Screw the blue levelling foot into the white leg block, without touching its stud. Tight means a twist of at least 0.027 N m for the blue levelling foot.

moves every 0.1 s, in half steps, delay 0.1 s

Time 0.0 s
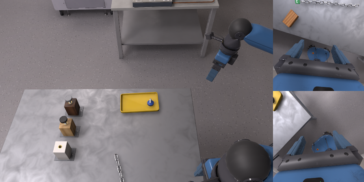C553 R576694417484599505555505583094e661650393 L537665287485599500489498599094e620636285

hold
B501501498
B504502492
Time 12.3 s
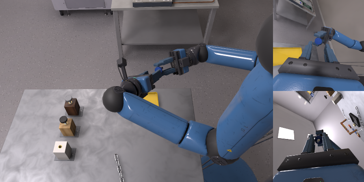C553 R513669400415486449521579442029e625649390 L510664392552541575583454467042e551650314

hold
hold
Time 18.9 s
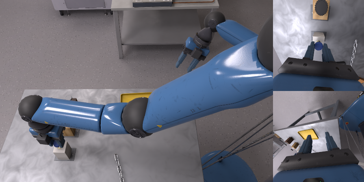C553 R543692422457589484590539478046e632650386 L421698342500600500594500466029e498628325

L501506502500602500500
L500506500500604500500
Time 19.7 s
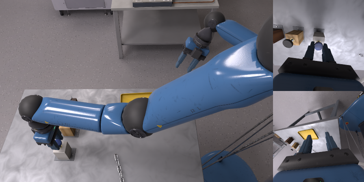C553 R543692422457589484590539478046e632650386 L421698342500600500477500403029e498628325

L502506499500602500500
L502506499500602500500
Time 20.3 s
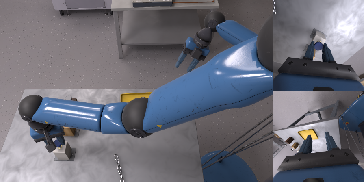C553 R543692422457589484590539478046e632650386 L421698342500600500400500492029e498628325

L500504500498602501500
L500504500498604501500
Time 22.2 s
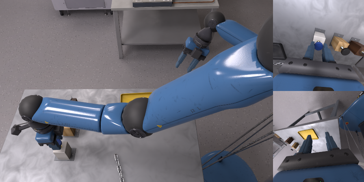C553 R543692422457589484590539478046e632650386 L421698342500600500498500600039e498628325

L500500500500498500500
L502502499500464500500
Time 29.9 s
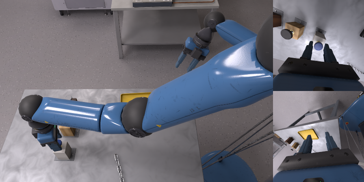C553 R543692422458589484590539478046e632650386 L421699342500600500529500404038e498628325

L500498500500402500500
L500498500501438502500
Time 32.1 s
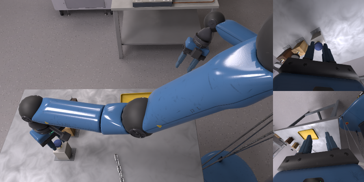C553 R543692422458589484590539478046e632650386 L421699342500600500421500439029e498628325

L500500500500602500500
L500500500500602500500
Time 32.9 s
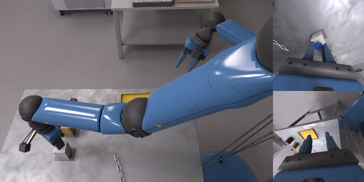C553 R543692422458589484590539478046e632650386 L421699342500600500433500575029e498628325

L500500500500566500500
L501500502500560500500
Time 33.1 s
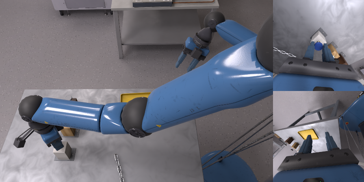C553 R543692422458589484590539478046e632650386 L421699342500600500455500589029e498628325

L500500500500552500500
L500498500501546502500
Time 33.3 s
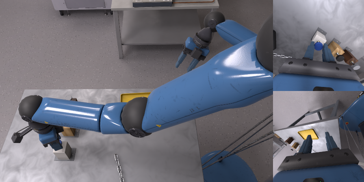C553 R543692422457589484590539478046e632650386 L421699342500600500475500597029e498628325

L500498500501538502500
L500498500500522500500
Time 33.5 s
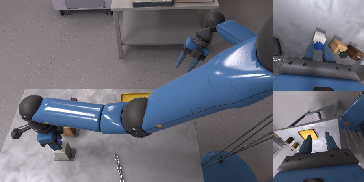C553 R543692422458589484590539478046e632650386 L421699342500600500491500600029e498628325

hold
L500500500500502500500
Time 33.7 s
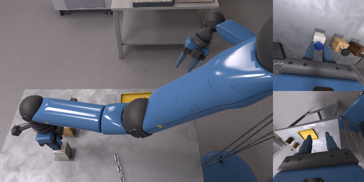C553 R543692422458589484590539478046e632650386 L421699342500600500496500600029e498628325

L500500500500502500500
hold
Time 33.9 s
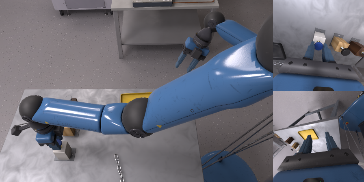C553 R543692422457589484590539478046e632650386 L421699342500600500497500600029e498628325

L500500500500500500521
hold
hold
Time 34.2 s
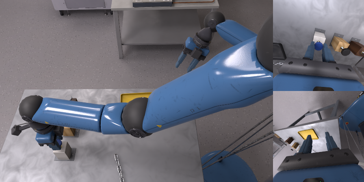C553 R543692422458589484590539478046e632650386 L421699342500600500497500600029e498628325

hold
hold
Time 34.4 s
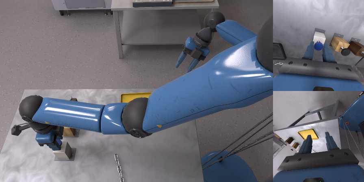C553 R543692422458589484590539478046e632650386 L421699342500600500497500600038e498628325

hold
L502494499
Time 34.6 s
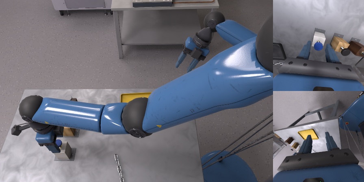C553 R543692422458589484590539478046e632650386 L421699342500600500497500600050e498628325

L502470499501500502500
L504446500502500508500
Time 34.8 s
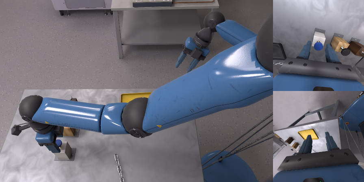C553 R543692422458589484590539478046e632650386 L421698342500600500497500600050e499629324

L512436498503500519500
L520438496506500528500
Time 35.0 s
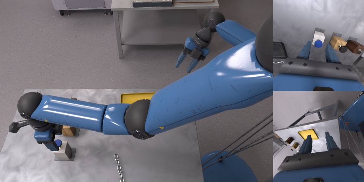C553 R543692422458589484590539478046e632650386 L421691342495600501497499600050e504633323

L527442495508500535500
L526448493508500535500
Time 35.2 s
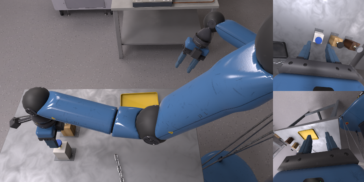C553 R543692422458589484590539478046e632650386 L424684341483598504498496600050e513639321

L520458496507500530500
L514470497505500522500
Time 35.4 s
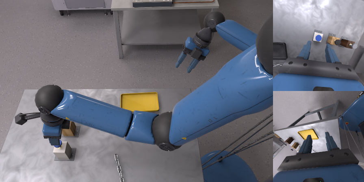C553 R543692422457589484590539478046e632650386 L426679341470595506498493600050e521643320

L506484499
L500496500502500504500
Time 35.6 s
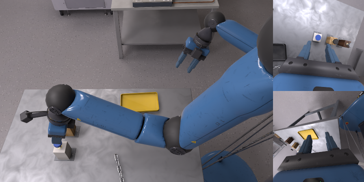C553 R543692422457589484590539478046e632650386 L428676340464593508499491600050e524644319

hold
hold
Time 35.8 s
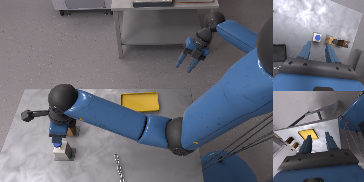C553 R543692422458589484590539478046e632650386 L428676340463593508499491600050e524644319

hold
hold
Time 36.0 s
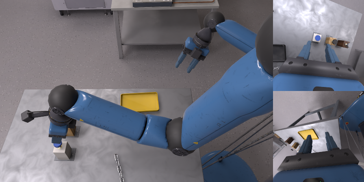C553 R543692422458589484590539478046e632650386 L428676340463593509499490600050e524644319

hold
hold
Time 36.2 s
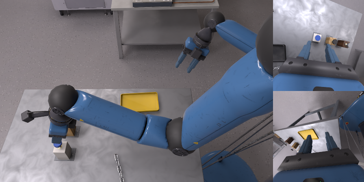C553 R543692422458589484590539478046e632650386 L428676340463593509499490600050e524644319

hold
hold
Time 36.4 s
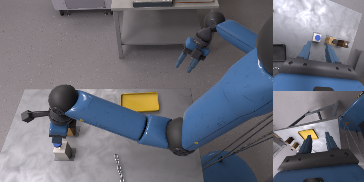C553 R543692422458589484590539478046e632650386 L428676340463593509499490600050e524644319

hold
hold
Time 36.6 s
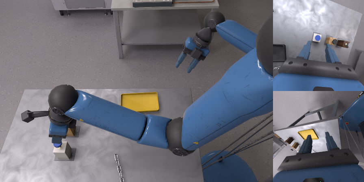C553 R543692422458589484590539478046e632650386 L428676340463593508499490600050e524644319

hold
hold
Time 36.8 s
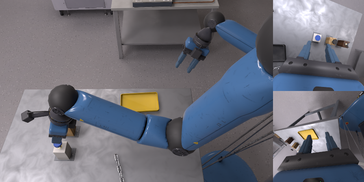C553 R543692422458589484590539478046e632650386 L428676340463593509499490600050e524644319

hold
hold
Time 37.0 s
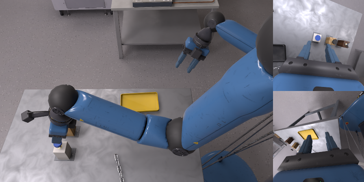C553 R543692422458589484590539478046e632650386 L428676340463593509499490600050e524644319

done
